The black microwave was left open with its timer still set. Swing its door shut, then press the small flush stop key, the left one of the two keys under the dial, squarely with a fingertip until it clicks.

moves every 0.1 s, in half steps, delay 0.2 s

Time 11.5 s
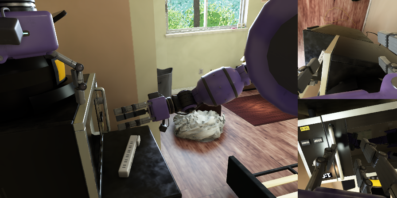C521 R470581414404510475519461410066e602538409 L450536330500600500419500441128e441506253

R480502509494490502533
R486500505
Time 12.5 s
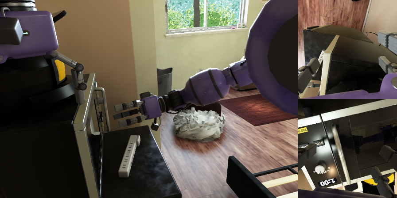C521 R461581416406507467527458413128e589540408 L450536330500600500419500441128e441506253

R472500495
R478500496
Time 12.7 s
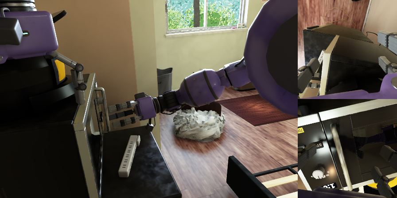C521 R456581415406507467527458413128e585541408 L450536330500600500419500441128e441506253

R483498497
R491498497
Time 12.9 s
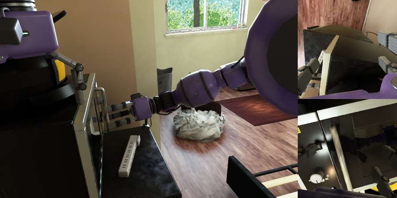C521 R453581415406507467527458413128e583542407 L450536330500600500419500441128e441506253

R496498498
R496498498
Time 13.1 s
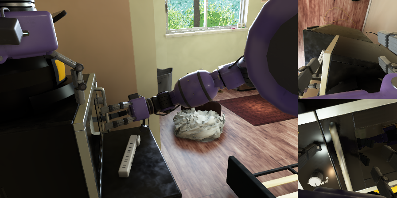C521 R452581415406507468526458413128e582542407 L450536330500600500419500441128e441506253

hold
R501498497
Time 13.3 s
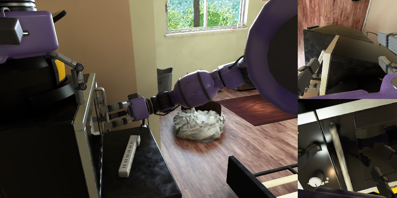C521 R452581415405508468526457413128e582542407 L450536330500600500419500441128e441506253

R520498501
R543498507
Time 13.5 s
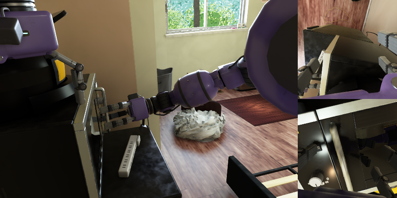C521 R452581415405508468526457413128e582542407 L450536330500600500419500441128e441506253

R571496515
R589494517
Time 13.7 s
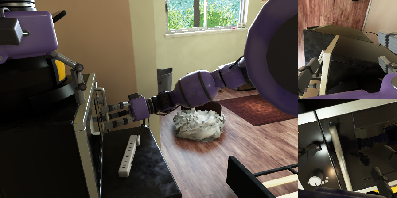C521 R455581415405507468526458413128e586541408 L450536330500600500419500441128e441506253

R579490513
R556488510
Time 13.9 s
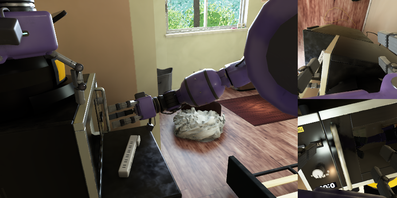C521 R463580417405507468526458413128e595539409 L450536330500600500419500441128e441506253

R528492505
hold
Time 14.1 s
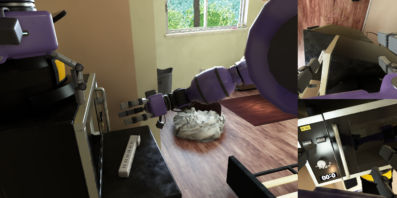C521 R471579418405507468526458413128e601538409 L450536330500600500419500441128e441506253

hold
hold
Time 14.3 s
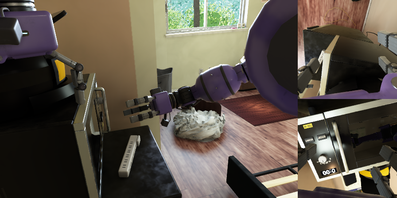C521 R474578419405507468526458413128e602537409 L450536330500600500419500441128e441506253

hold
hold
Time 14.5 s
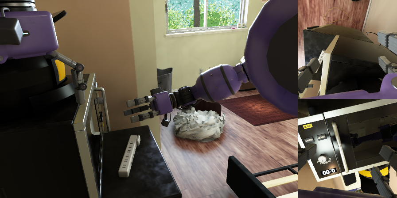C521 R474578419406507468526458413128e602537409 L450536330500600500419500441128e441506253

hold
hold
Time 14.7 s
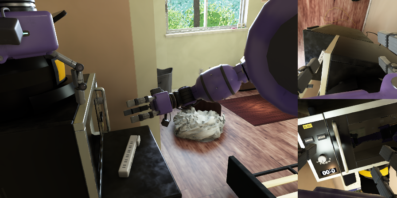C521 R474578419406507468526458413128e602537409 L450536330500600500419500441128e441506253

hold
hold
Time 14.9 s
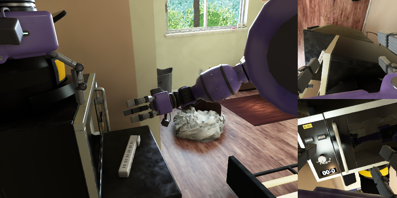C521 R474578419406507468526458413128e602537409 L450536330500600500419500441128e441506253

hold
hold
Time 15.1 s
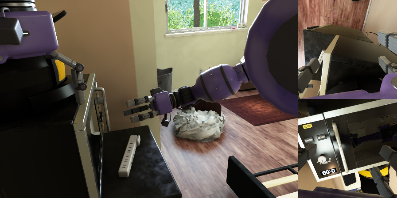C521 R474578419406507468526458413128e602537409 L450536330500600500419500441128e441506253

done
